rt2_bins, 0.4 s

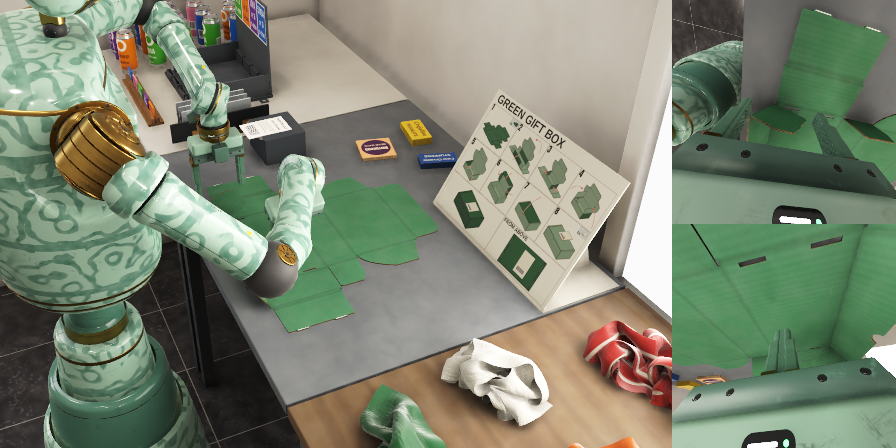R 420 -5 887, 3 44 -90, -100 1 -3, 0. L 336 193 910, 0 -2 -100, 100 -1 0, 86. Base. Camera -76 -1302 1903, 34 73 -59, 90 -43 -1

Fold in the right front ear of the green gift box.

0 79 92 157 100 120 126 255 152 81 146 95 130 127 57 128 128 128
